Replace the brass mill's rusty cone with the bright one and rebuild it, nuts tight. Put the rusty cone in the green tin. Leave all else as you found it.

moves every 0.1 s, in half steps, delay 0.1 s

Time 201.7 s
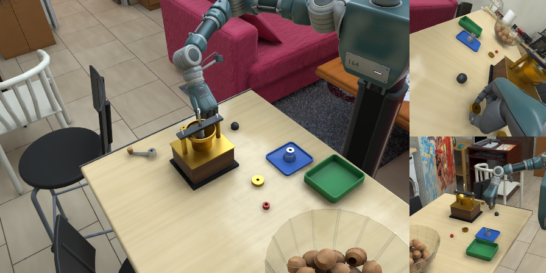C542 R490695482500600500542500409010t515530624i516563625m506545562r490543556l478542551e519629569

Rt500499500i500501500
Ri501502500
Rt500499500i501502500
Rt500498500i500503500
Rt500494500i500506500m500499502r500499501l500499501
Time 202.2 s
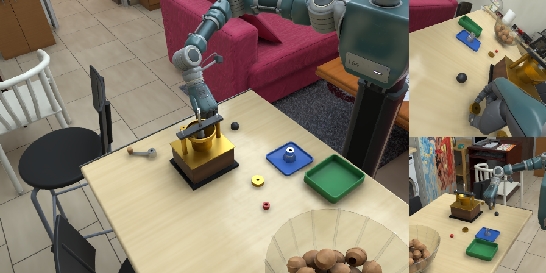C542 R490695482500600500542500409013t515528624i516565625m506545562r490543556l478542551e519629569

Rt499492500i499508500m500499506r500499502l500500503
Rt500492500i499508500r500499505l500498505
Rm500500506r500499504l500499503
Rt500498500i499503500m500500506r500499507l501498504
Rt500503500m500499506r500499506l501499504
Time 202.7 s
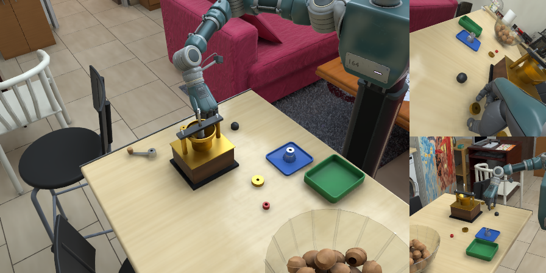C542 R490695482500600500542500409025t515519624i515574625m506544570r490541561l478540555e519629569

Rt500510499i500493499m500500502r500500503l501499502
Rt501517497i502486498m500500497r500500498l500501498
Rt501517496i502484497m500500497l501500497
Rt500490501i500507501m500500502r500500502l500500502
Rt499485502i499511502m500500502r500500502l500500502
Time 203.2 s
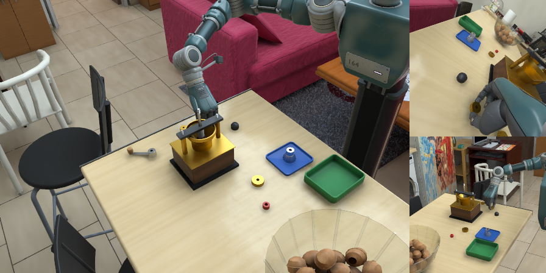C542 R490695482500600500542500409009t516531622i516566624m506544571r490540563l479539556e519629569

Rt499484502i498512502m500500502r500500502l500500502
Rt500494501i499507501m500500501r500500501l500500501
Rt500501500
hold
R504498500
R504486500
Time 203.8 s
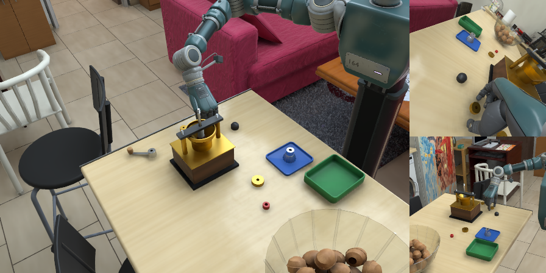C542 R490695482500600500542500409027t515518624i515577626m506543574r490540566l478539559e519629569

R502468499t500503500i500497500
R500444496i500495499
R502424490501498497500t501509498i501489498m500500498r500500498l501500499
R500406480504496494500t500501500i500497500m500500501r499500500l501500500e484486483
R497400469505494491500t500506499i501494499m500500499r500500499l500500499
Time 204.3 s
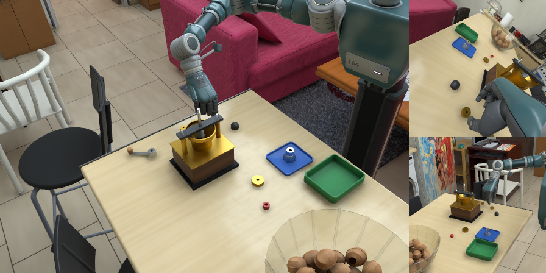C542 R490682481501600501543500410018t516524624i515570625m506543573r490540565l479539559e519628570

R494400457505494491500t500497501i500502501m500500501r500500501l500500501
R494404448506494489500
R494408437506494489500
R493414431506494489500t500499500
R493422424507494490500
